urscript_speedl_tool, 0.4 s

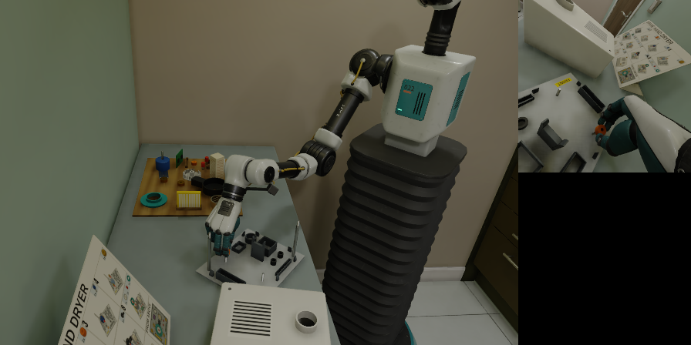R -34 709 848, -1 100 -1, -34 -1 -94, 11, tips 15 34 124, 23 61 125, 6 59 125, -10 43 56, -22 42 51. Base. Camera 761, 4 48 88, 100 -8 0

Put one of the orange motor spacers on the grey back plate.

speedl(in_tool([0.000, 0.000, 0.021, 0.00, 0.00, 0.00]), a=5)
rq_move(255)
set_thumb([0.000, 0.000, 0.000])
set_index([0.000, 0.000, 0.000])
set_middle([0.000, 0.000, 0.000])
set_ring([0.000, 0.000, 0.000])
set_little([0.000, 0.000, 0.000])
set_base([0.000, 0.000, 0.000])
